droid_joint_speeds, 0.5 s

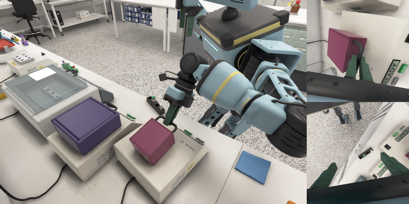R joints 154 5 -81 90 -46 100 -87, 295 48 391, 0 0 -100, 0 100 0, 110. L joints 119 74 -85 136 -112 101 5, 423 372 180, 44 32 -84, -66 -52 -54, 9. Torso joints 455. Camera 513 783 612, -8 -77 -63, -99 12 -2

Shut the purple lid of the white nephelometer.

[0.00, 0.00, 0.00, 0.00, 0.00, 0.00, 0.00, 0.00, -0.14, 0.01, -0.08, 0.14, -0.19, -0.05, 0.16, 0.94, 0.000]
